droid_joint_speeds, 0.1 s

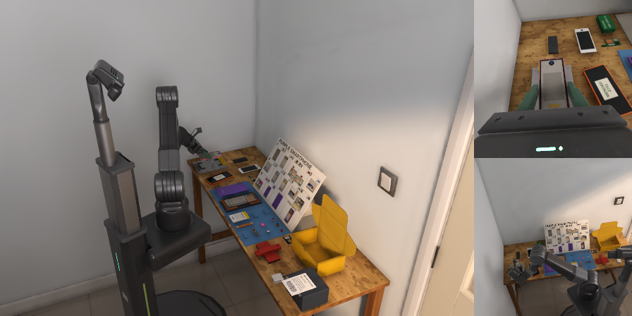R joints -55 61 84 -71 45 -50, 550 406 84, 67 -22 -71, -30 -95 1, 59. Torso joints 502. Base. Camera -641 -1240 1195, 57 66 -49, 75 -66 -1

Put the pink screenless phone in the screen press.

[-0.02, 0.05, -0.01, -0.02, 0.00, 0.05, 0.52, 0.000, 0.000, 0.000, 0.00]
